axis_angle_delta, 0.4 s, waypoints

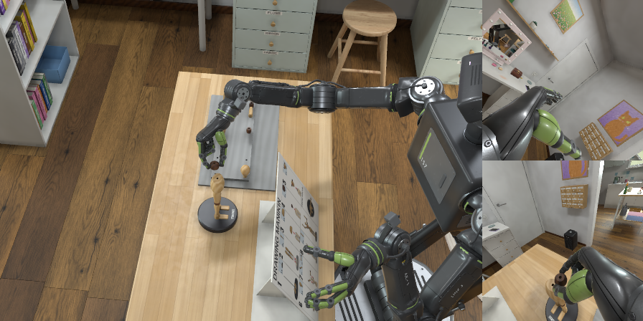R 677 -200 246, -4 67 -74, 100 6 1, 13, tips 16 27 125, 16 66 125, 7 45 63, -10 42 56, -22 41 51. L 555 304 485, 98 -22 2, -22 -97 -9, 96, tips 15 12 123, 21 -106 124, 4 -106 125, -13 -107 122, -28 -104 102. Base. Camera 839 824 1599, -14 -60 -79, -98 20 3

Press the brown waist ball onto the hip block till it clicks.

right position: -0.3 1.5 -0.5; rotation: 0.17 -0.99 -0.03 0.8; gripper: 0.0; thumb: 0.1 0.8 -0.2; index: 0.1 -0.8 -0.2; middle: 0.0 0.0 0.0; ring: 0.0 0.0 0.0; little: 0.1 -0.1 0.0
left position: 0.0 0.0 0.0
base: 0.0 0.0 0.0
